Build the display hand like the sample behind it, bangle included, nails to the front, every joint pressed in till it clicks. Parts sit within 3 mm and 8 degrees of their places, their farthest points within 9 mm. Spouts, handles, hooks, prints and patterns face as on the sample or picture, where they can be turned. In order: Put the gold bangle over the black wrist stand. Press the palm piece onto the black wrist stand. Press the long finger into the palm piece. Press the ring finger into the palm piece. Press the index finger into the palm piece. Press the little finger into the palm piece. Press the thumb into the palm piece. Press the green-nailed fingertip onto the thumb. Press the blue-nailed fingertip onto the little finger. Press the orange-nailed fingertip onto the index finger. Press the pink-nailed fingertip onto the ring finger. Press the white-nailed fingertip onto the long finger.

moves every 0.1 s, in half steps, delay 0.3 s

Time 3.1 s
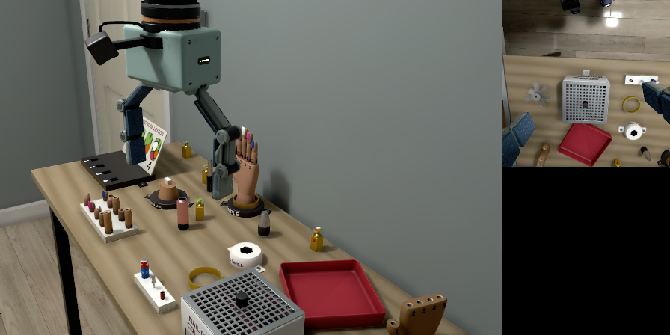C524 R481561384500600500421500561138e412460340

hold
B504502496
B513508485
B526515470
B538522458
B546526449
B549528444
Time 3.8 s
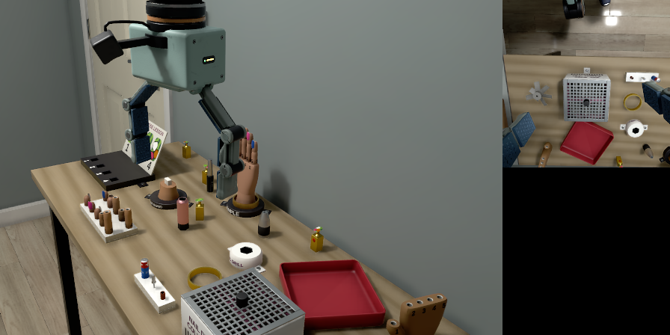C524 R484561385500600501422500563138e413460342

B550527443
B546525449
B539522456
B529517467
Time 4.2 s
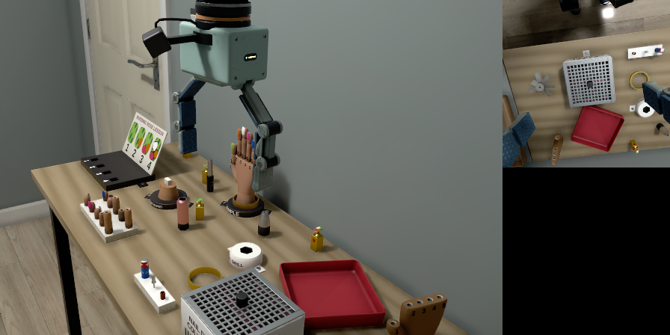C524 R497561393500600500433500575138e419460360

B515509482
hold
hold
hold
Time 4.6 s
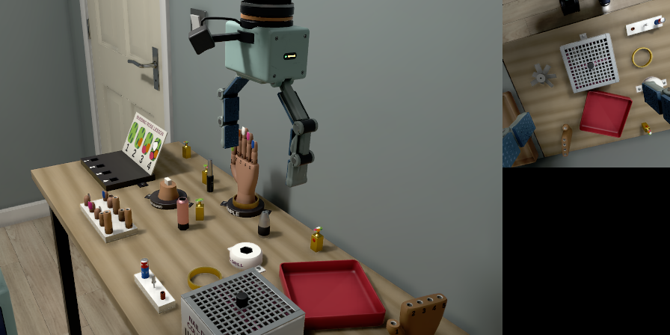C524 R508562398500600500443500582138e428460376

hold
hold
hold
R497510506500500500460
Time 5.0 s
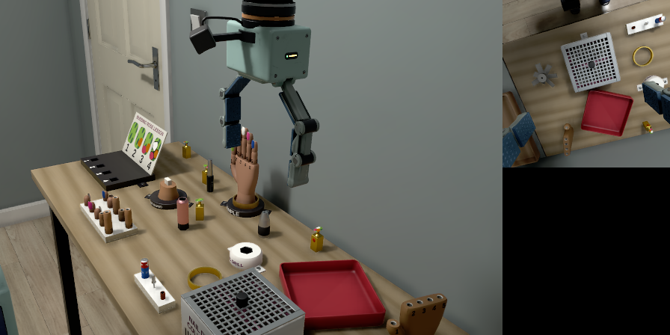C524 R508561397500600500443500582138e429460377

R494524513500500500460
R487546523500502500460
R482564532500502500460
R478576539500502500460
R477584544500504500473
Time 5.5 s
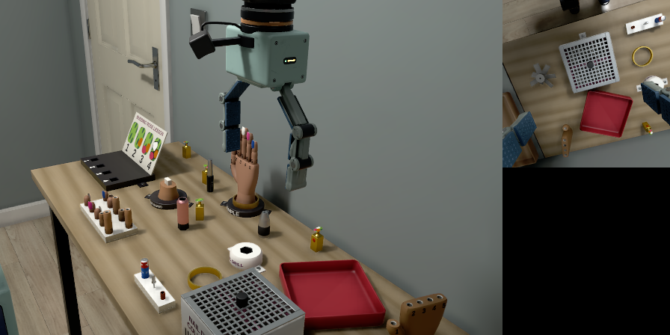C524 R508564398500600500443500582132e429460377

R475586545
R475584542500504500500
R476578541
R480566534501502499500
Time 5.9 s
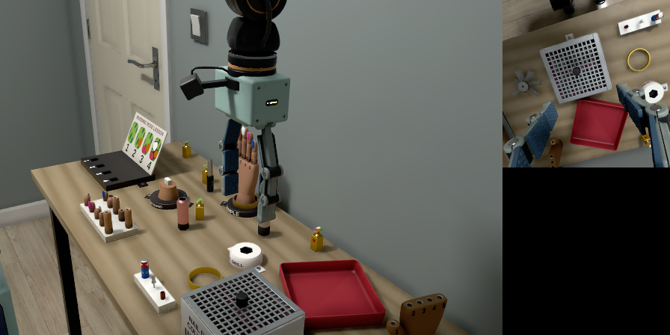C524 R503580407500600500445500583079e434462383

R486548525
R492528515
R497512506
hold
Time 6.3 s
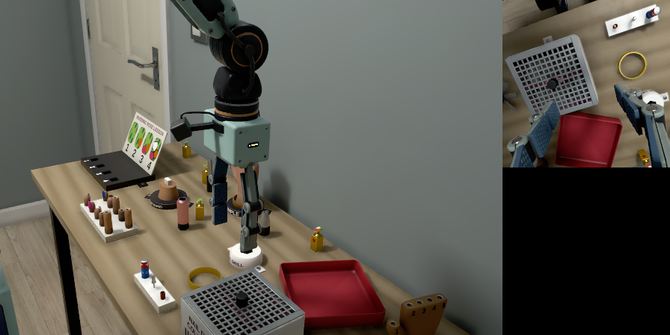C524 R498597415499600499447500585080e441466391

hold
hold
hold
R495502509
R488506519
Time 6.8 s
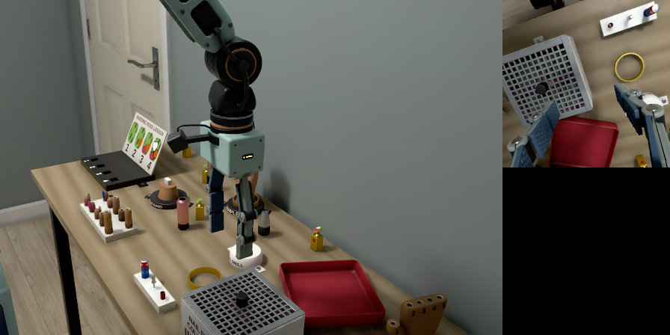C524 R497601417500600500447500585080e442467393

R478514539
R469522555
R462532566
R461544567
R469562555500502500500
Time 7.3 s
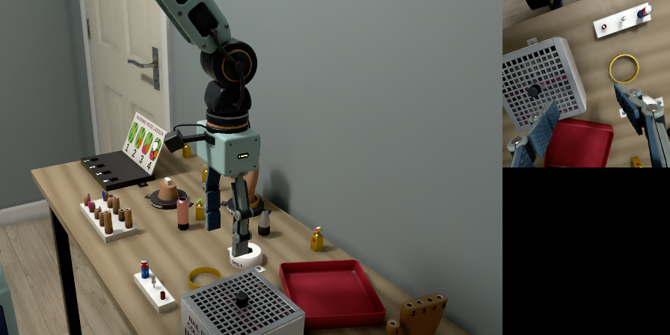C524 R495603422500600500447500585080e442468395

R478576539
R485576522
R493566510
R497548503
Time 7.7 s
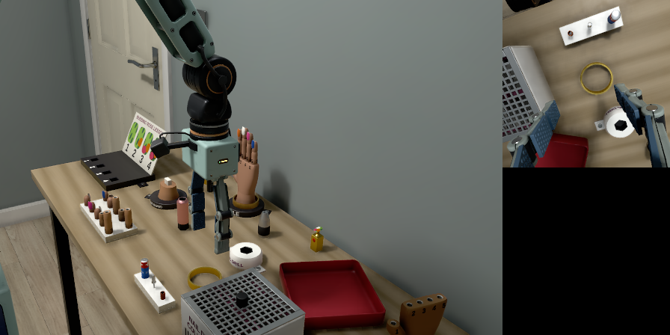C524 R487613435500600499447500585080e443473405

R500528500
R499512499
R500504500
hold
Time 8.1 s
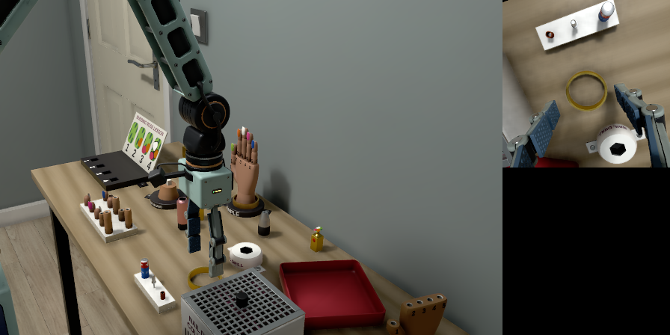C524 R485627439500600499448500585080e450481413

hold
R499506501
R499516501
R499524501
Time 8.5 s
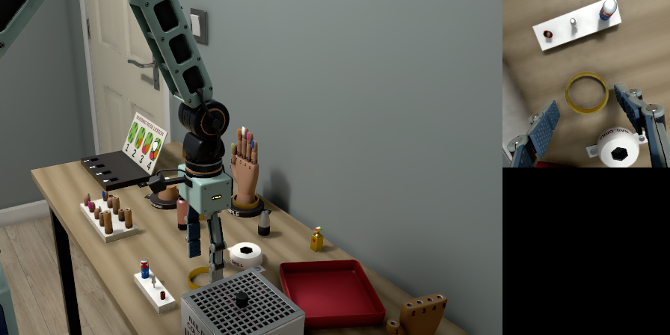C524 R485629438500600500448500585080e451482414

R500526500
R500522500
R500516500
R501508499
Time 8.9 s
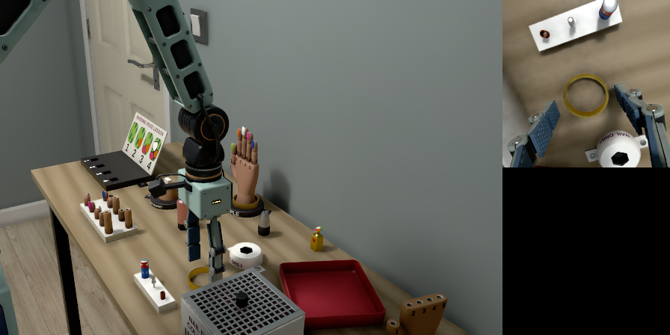C524 R484632439500600500448500585080e452484415

hold
hold
R500500500500500500482
hold
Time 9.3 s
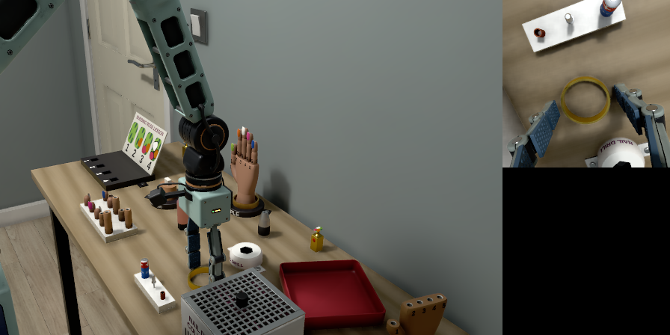C524 R485636439500600500448500585080e454486417

hold
hold
hold
hold
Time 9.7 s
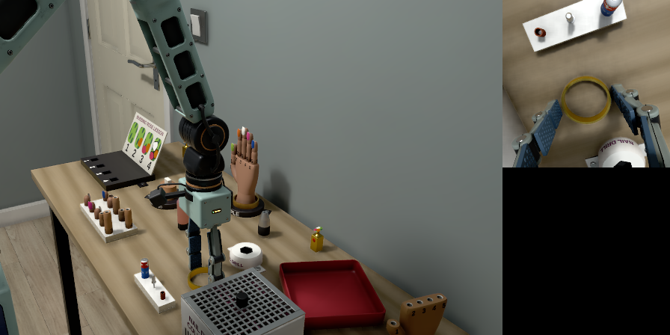C524 R485636439500600500448500585068e454486417

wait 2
R499488501
R499472501
R499446504
R496424507501502501500
R492410520
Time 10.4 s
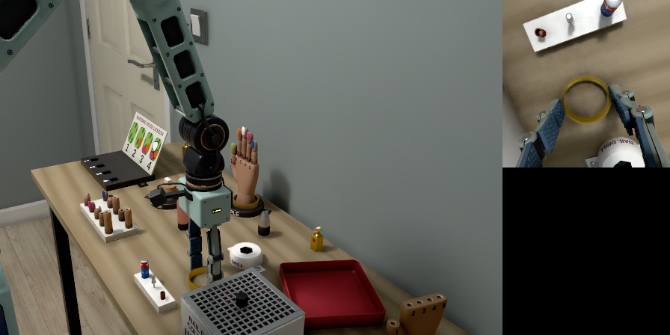C524 R485635439500600500448500585065e454485416

R489406533499502501500
R481416550497504500500
R475430566
R470450581500504500500
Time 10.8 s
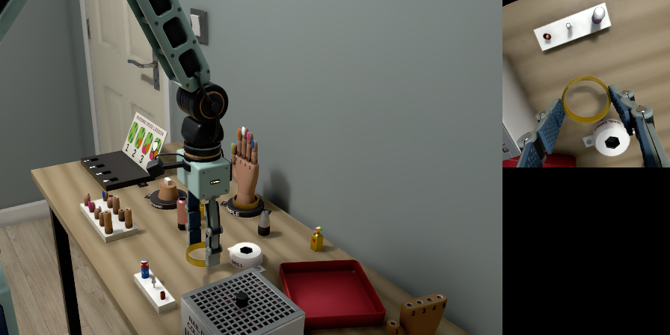C524 R484619441499600501448499586065e445476410

R466466591
R463486594500504500500e475518542
R462498598500504500500
R462504598501504501500
